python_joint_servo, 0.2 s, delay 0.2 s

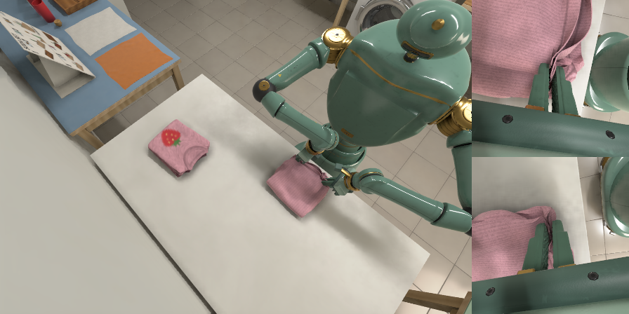R joints 87 21 -96 116 -152 122 145, 395 -78 22, 9 -20 -98, -100 0 -9, 8. L joints 82 46 -94 125 -128 63 -28, 404 70 21, 8 -48 -87, -100 1 -9, 6. Torso joints 251. Base. Camera 876 30 948, -28 -31 -91, -70 71 -2
right.servo_j([1.524, 0.362, -1.674, 2.033, -2.661, 2.125, 2.538])
right.gripper.move(0.008)
left.servo_j([1.438, 0.805, -1.649, 2.179, -2.238, 1.095, -0.492])
left.gripper.move(0.006)
torso.move(0.251)
base.move(0.000, 0.000, 0.000)

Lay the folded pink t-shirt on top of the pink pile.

right.servo_j([1.522, 0.365, -1.675, 2.020, -2.660, 2.117, 2.528])
left.servo_j([1.441, 0.797, -1.651, 2.169, -2.245, 1.104, -0.486])
left.gripper.move(0.000)
